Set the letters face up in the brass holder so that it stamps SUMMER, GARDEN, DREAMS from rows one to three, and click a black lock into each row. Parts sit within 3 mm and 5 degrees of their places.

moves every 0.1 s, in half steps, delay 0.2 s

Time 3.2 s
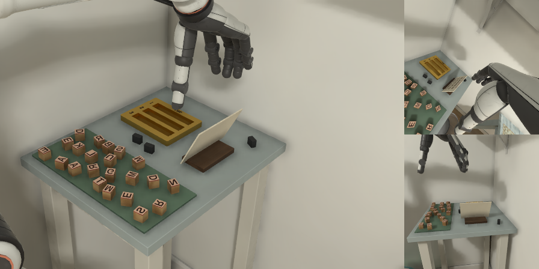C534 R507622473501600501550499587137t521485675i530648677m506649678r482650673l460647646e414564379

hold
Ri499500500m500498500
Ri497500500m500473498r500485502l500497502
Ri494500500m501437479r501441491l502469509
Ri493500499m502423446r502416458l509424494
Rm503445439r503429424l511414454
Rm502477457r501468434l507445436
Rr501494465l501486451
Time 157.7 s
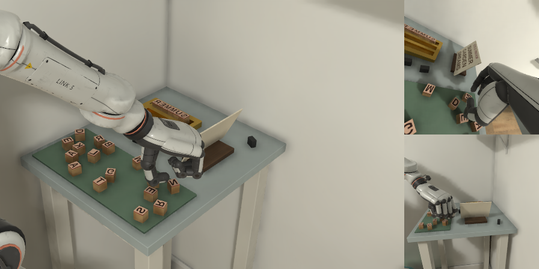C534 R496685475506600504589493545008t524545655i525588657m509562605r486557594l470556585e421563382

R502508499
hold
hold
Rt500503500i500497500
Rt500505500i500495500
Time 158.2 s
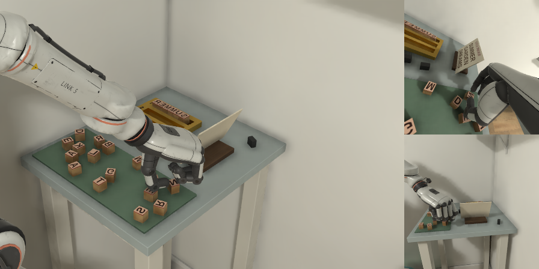C534 R496688475506600504589493545008t524545655i525588657m509562605r486557594l470556585e423563385

Ri500495500
Rt500504500i500494500
Rt500499499i500498499
Rt501501498i501496497m500500498r500500498l500500498
Rt501503497i501495496m500499495r500500496l501500496
Ri501496498r500500496l501501496
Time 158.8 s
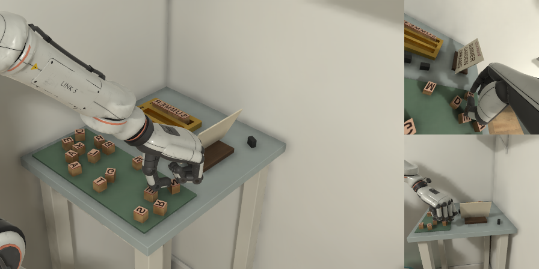C534 R496688475506600504589493545003t524549655i525584658m509562605r486557594l470556585e423563385

Rt501506498m500500495r500500496l501501496
Rm500500495r500500496l501501496
Rr500500496
Rm500500496r500501496l500501497
R500490500m500500496r500501496l500501497
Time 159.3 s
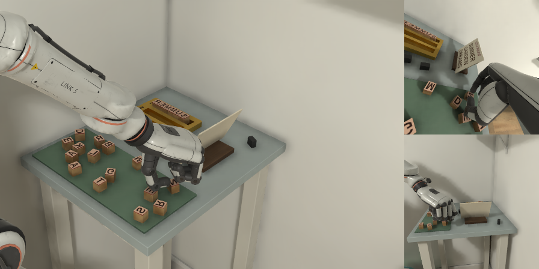C534 R496688475506600504589493545003t524548654i526583657m509561598r486557588l470557579e423563385

R500480500
R500464500m500501496r499501496l500501497
R497452497
R478442495
R454440496m500502498r500502498l500501499
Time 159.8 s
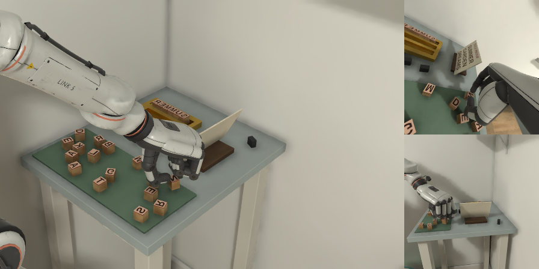C534 R496684475506600504589493545003t524548655i526583657m509561592r486558583l470558575e421563382

R432446509
R418458528498496501500
R427474553498478501500
R445486569499460503500
R463496574497450503500
